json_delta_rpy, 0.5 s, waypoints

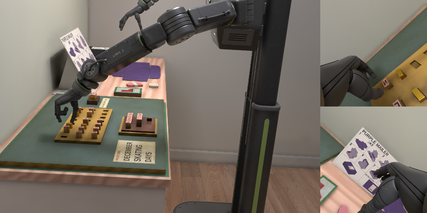R 476 -352 1100, 0 0 -100, 100 0 0, 81, tips 13 -10 103, 18 89 104, 3 90 105, -11 90 102, -24 88 86. L 639 375 877, 0 0 -100, -100 0 0, 15, tips 13 -20 104, 13 -59 106, 5 -37 62, -8 -34 56, -18 -33 50. Base. Camera 359 1654 1343, -2 -95 -30, -100 0 6

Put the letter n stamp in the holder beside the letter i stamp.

{"right": {"position": {"x": 0.0, "y": 0.1, "z": 0.0}, "rotation": {"roll": 0.1, "pitch": 0.0, "yaw": 0.0}}, "left": {"position": {"x": -0.4, "y": -10.5, "z": -22.3}, "grip": 0.20, "thumb": {"thumb_x": 0.1, "thumb_y": -1.4, "thumb_z": 0.0}, "index": {"index_x": 0.0, "index_y": 2.1, "index_z": 0.0}, "middle": {"middle_x": 0.0, "middle_y": -0.1, "middle_z": 0.2}, "ring": {"ring_x": 0.0, "ring_y": 0.0, "ring_z": 0.1}, "little": {"little_x": 0.2, "little_y": -0.1, "little_z": 0.0}}, "base": {"forward": 0.1, "left": -0.2, "turn_left": 0.0}}
